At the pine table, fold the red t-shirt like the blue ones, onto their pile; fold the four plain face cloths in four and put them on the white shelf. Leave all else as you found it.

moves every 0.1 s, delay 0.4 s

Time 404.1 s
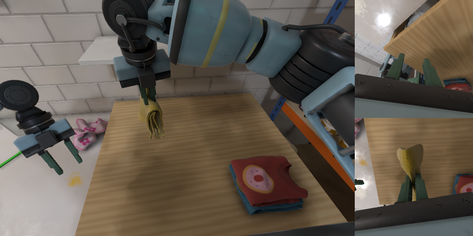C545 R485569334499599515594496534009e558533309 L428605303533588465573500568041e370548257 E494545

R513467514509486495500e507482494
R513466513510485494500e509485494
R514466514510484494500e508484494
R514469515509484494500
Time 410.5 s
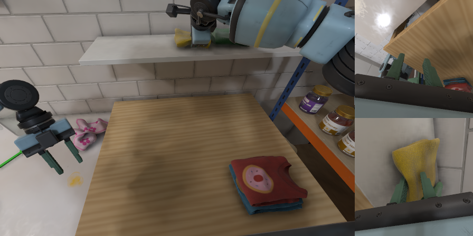C545 R519552398494566575495425566028e580529307 L428606304533588465573500568041e370548258 E494545

R502486483496500500500
R502484486
R501485491498500500500
R500488497499503503500e499491497
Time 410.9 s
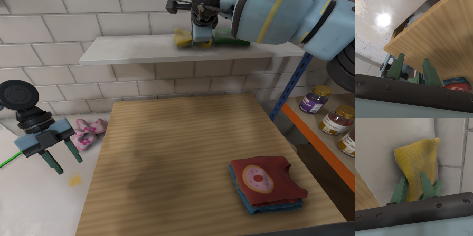C545 R519550395494568573494427568028e580527307 L428606304533588465573500568041e370548258 E494545

R498492502500506507497
R497493504500508508500
R497493504500509509500
R497493504501509509500
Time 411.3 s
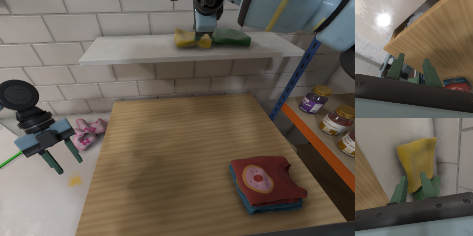C545 R520543390494571570495429571028e582523305 L428606304533588465573500568041e370548258 E494545

R497494505501509509500
R496494506500509510500
R496494506500510511497
R496494506501510512500
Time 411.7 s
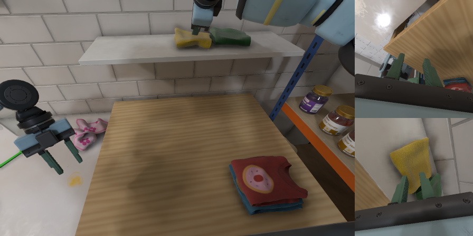C545 R519540391494570571513430570025e580521305 L428605303533588465573500568041e370548258 E494545

R496495507501511512500
R497496507501512512500
R496496508501512513497
R495497508501512514500
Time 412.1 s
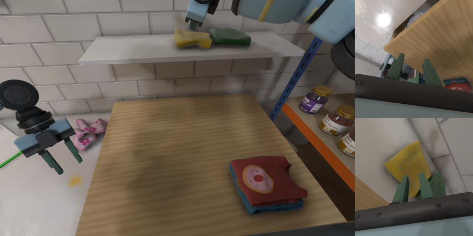C545 R517537393493569572534433566022e577521305 L428605303532588465573500568041e370548258 E494545

R495498509501512514500
R495499510501511514500
R495500510502510515500
R496500510503510515500
